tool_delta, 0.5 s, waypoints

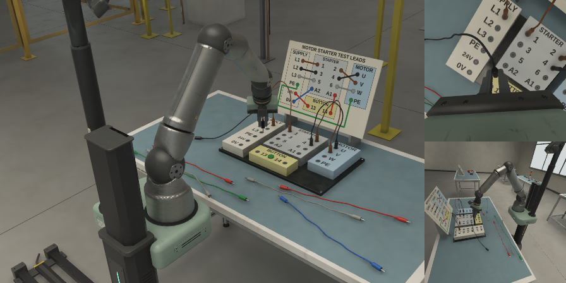R 132 903 1705, 3 95 31, 100 0 -10, 12. Base. Camera 1888, -3 49 87, 100 7 0

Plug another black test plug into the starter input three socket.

R533553515484538530488 B500500500
